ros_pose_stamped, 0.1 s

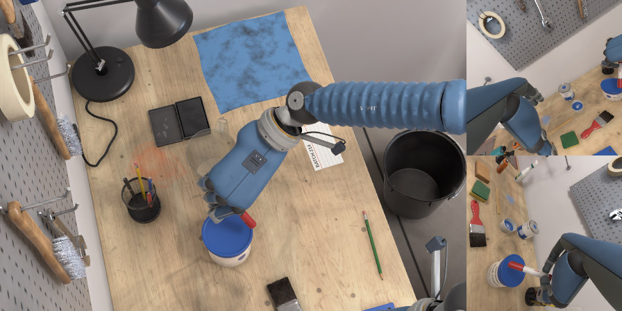R 906 -412 233, 37 -31 -88, 73 68 6, 0, tips 29 56 175, 33 90 178, 11 72 101, -19 69 90. L 773 11 383, 0 0 -100, -100 0 0, 154, tips 26 17 196, 37 -167 199, 7 -168 200, -22 -169 194. Camera 977 220 1713, -7 -43 -90, -97 25 -4
right_pose: {position: {x: 0.9064, y: -0.4118, z: 0.2327}, orientation: {x: 0.392, y: 0.886, z: -0.071, w: 0.238}}
right_gripper: {position: 0.0000}
right_thumb: {thumb_x: 0.0294, thumb_y: 0.0558, thumb_z: 0.1751}
right_index: {index_x: 0.0330, index_y: 0.0898, index_z: 0.1783}
right_middle: {middle_x: 0.0109, middle_y: 0.0721, middle_z: 0.1009}
right_ring: {ring_x: -0.0192, ring_y: 0.0689, ring_z: 0.0895}
left_pose: {position: {x: 0.7732, y: 0.0108, z: 0.3828}, orientation: {x: -0.707, y: 0.707, z: 0.001, w: 0.001}}
left_gripper: {position: 0.1536}
left_thumb: {thumb_x: 0.0264, thumb_y: 0.0173, thumb_z: 0.1964}
left_index: {index_x: 0.0371, index_y: -0.1670, index_z: 0.1985}
left_middle: {middle_x: 0.0071, middle_y: -0.1677, middle_z: 0.1996}
left_ring: {ring_x: -0.0221, ring_y: -0.1686, ring_z: 0.1937}

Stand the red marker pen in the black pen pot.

right_pose: {position: {x: 0.9610, y: -0.4359, z: 0.2681}, orientation: {x: 0.346, y: 0.875, z: -0.111, w: 0.319}}
right_gripper: {position: 0.0001}
right_thumb: {thumb_x: 0.0324, thumb_y: 0.0681, thumb_z: 0.1701}
right_index: {index_x: 0.0354, index_y: 0.0772, index_z: 0.1721}
right_middle: {middle_x: 0.0109, middle_y: 0.0720, middle_z: 0.1009}
right_ring: {ring_x: -0.0188, ring_y: 0.0685, ring_z: 0.0898}
left_pose: {position: {x: 0.7734, y: 0.0110, z: 0.3826}, orientation: {x: -0.707, y: 0.707, z: 0.001, w: 0.000}}
